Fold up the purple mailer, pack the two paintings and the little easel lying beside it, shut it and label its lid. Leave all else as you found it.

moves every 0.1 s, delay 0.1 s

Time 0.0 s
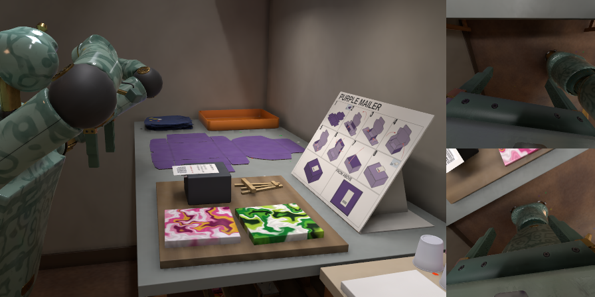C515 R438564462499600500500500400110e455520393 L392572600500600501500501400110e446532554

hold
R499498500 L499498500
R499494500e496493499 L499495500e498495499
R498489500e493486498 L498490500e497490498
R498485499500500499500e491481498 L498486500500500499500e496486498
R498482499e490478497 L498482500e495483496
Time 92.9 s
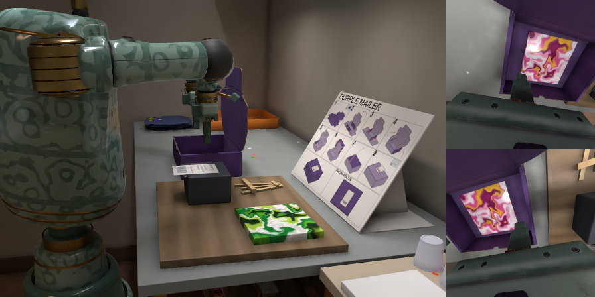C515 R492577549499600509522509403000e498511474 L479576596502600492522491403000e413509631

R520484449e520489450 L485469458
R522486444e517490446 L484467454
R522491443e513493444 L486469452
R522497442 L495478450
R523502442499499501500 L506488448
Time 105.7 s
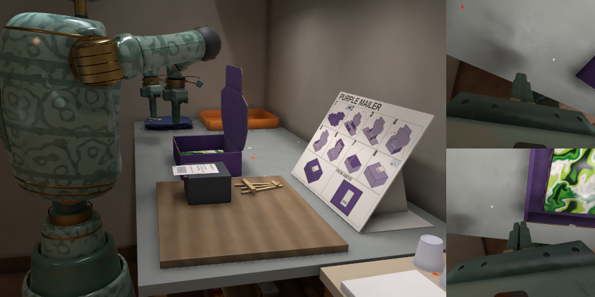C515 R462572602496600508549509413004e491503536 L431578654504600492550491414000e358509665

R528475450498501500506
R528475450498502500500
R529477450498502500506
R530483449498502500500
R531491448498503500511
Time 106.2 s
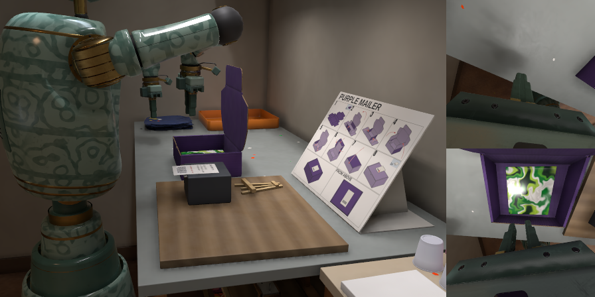C515 R478559575497600507546507412020e505492509 L431578654504600492550491414000e358509665

R532499447498503500500
R533503447498503499512
R533504447498504499500
R533504447498504499512
R534505447497504500500
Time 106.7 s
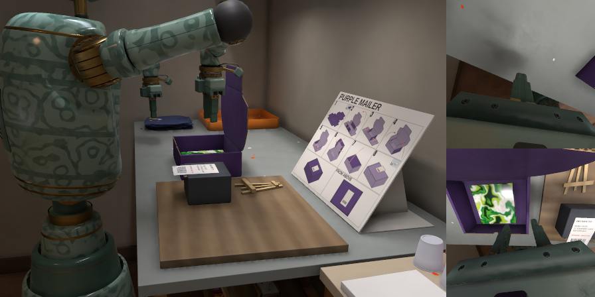C515 R496560547498600505540506409054e509491477 L431578654504600492550491414000e358509665

R534505446497504500512
R533505446498503499500
R532506448498503499513
R528513455498504499500
R524524465498504499512
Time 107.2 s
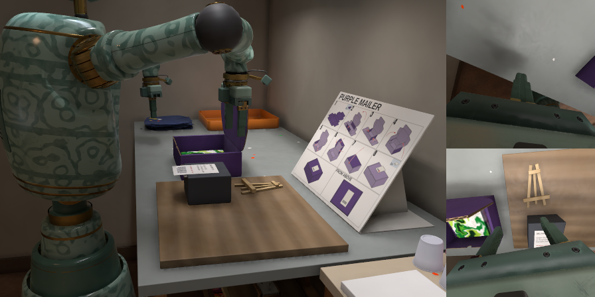C515 R513563519499600503535503406080e502495450 L431578654504600492550491414000e358509665

R517540478498503499500
R511550490498503499518
R506545497498503499500
R503534499
R501518499500501499500
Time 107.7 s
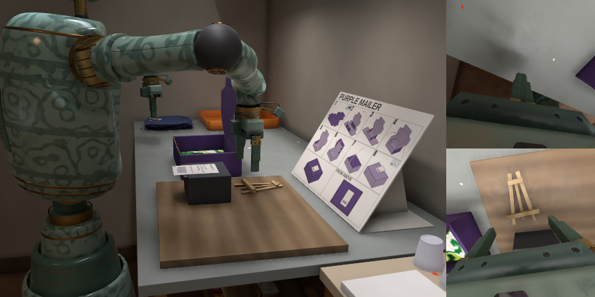C515 R520583511499600500529500404110e502504445 L432578654504600492550491414000e358509665

hold
hold
R500500500
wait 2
R500500500
R501500501
hold
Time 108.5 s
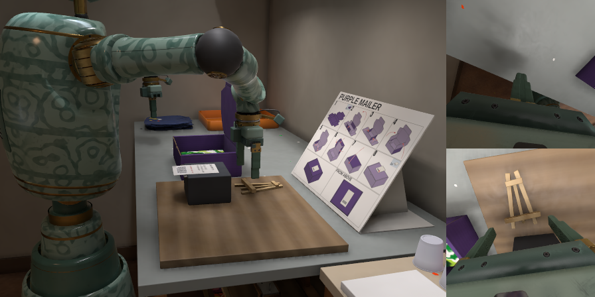C515 R521587511500600500529500404110e503506446 L431578654504600492550491414000e358509665

hold
hold
R500509496
R501519494500501500500
R502522495
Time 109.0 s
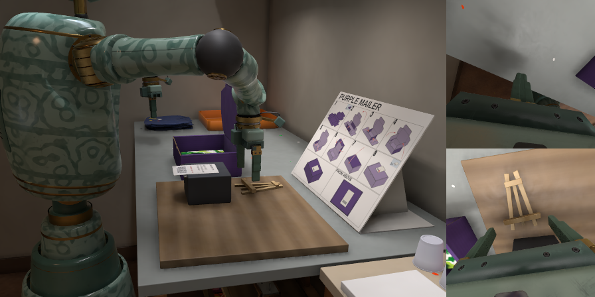C515 R521590510500600500528500404110e503507446 L431578654504600492550491414000e358509665

R501519497
R500516498
R499512499
R499507500
hold
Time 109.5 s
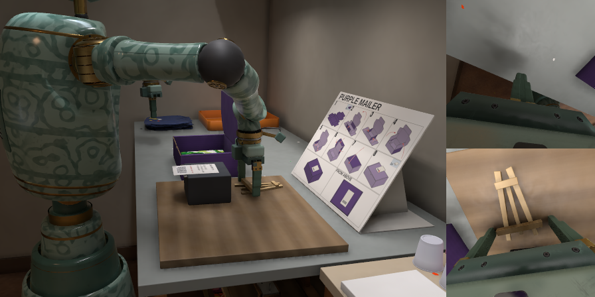C515 R522599509500600500528500404110e503512447 L431578654504600492550491414000e358509665

hold
R500499500500500500460
R500499500500500500460
R500499500500500500460
R499500500500500500490
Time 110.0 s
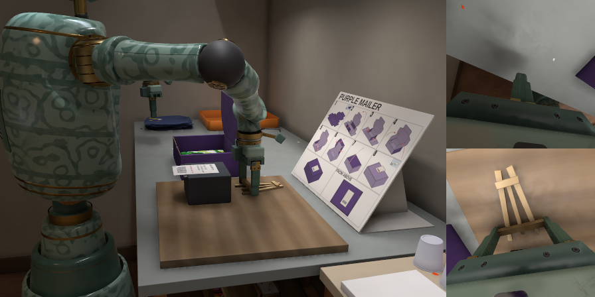C515 R522600509500600500528500404089e504512448 L431578654504600492550491414000e358509665

R499499500500500500490
R500493499500500500490
R500486499
R500474500
R500465500
R500466500
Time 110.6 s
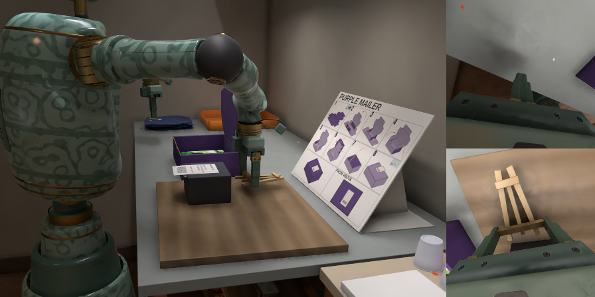C515 R522591509500600500528500404089e503509446 L431578654504600492550491414000e358509665

R499474500
R500486500
R500495500
hold
hold
